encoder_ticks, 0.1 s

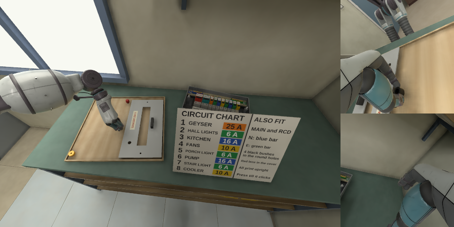R joints 81 112 -41 131 -100 74 -122, 470 -547 409, 0 0 -100, 87 -49 0, 119, tips 21 -14 152, 30 130 154, 6 130 155. L joints 95 63 -91 100 117 -78 -121, 565 295 38, 11 -17 -98, 83 56 0, 6, tips 21 -39 153, 24 -76 155, 8 -54 85. Torso joints 469. Base. Head 3 52. Camera 197 4 623, 62 3 -79, 5 -100 0
2969,3322,1576,3539,905,2887,659,119,21,-14,152,30,130,154,6,130,155,3130,2763,1009,3191,3384,1158,674,6,21,-39,153,24,-76,155,8,-54,85,469,0,0,2048,2081,2637

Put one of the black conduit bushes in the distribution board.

2967,3322,1572,3539,903,2884,659,119,21,-14,152,30,130,154,6,130,155,3155,2762,1010,3205,3398,1156,711,0,23,-45,151,25,-70,153,8,-54,81,471,0,0,2048,2081,2637
